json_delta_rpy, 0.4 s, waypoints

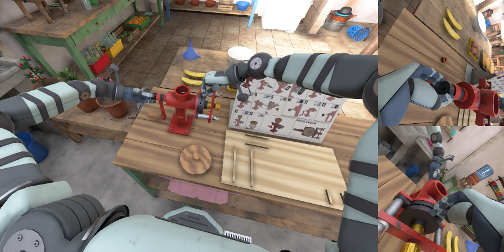R 543 49 220, 5 25 -97, 16 95 26, 0, tips 13 48 101, 21 39 102, 4 37 101, -8 34 51. L 538 267 171, 1 -100 0, -63 -1 78, 23, tips 13 -23 104, 18 -59 105, 4 -59 105, -11 -54 102. Base. Camera 122 18 608, 56 13 -82, 23 -97 0

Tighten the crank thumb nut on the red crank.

{"right": {"position": {"x": 0.1, "y": -0.1, "z": -7.4}, "rotation": {"roll": -0.4, "pitch": 0.4, "yaw": 0.0}, "thumb": {"thumb_x": -2.9, "thumb_y": -7.2, "thumb_z": 2.5}, "index": {"index_x": 2.2, "index_y": 3.7, "index_z": 1.8}, "middle": {"middle_x": -0.8, "middle_y": 4.0, "middle_z": 2.2}, "ring": {"ring_x": 0.0, "ring_y": 0.0, "ring_z": 0.4}}, "left": {"position": {"x": 1.4, "y": 0.2, "z": -0.9}, "rotation": {"roll": -0.3, "pitch": -6.1, "yaw": 0.3}, "grip": 0.10, "thumb": {"thumb_x": 3.3, "thumb_y": -30.2, "thumb_z": -13.2}, "index": {"index_x": -0.7, "index_y": 19.3, "index_z": -6.1}, "middle": {"middle_x": 0.5, "middle_y": 9.4, "middle_z": -3.1}, "ring": {"ring_x": 0.0, "ring_y": 0.1, "ring_z": 0.0}}}
